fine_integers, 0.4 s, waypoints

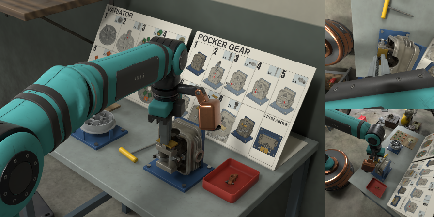R 732 175 134, 1 0 -100, 95 31 1, 9. Camera -2 -428 756, 67 56 -49, 64 -77 0
73222,17480,13446,18393,25416,91,860

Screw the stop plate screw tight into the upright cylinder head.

73249,17491,13533,29008,12106,64,0
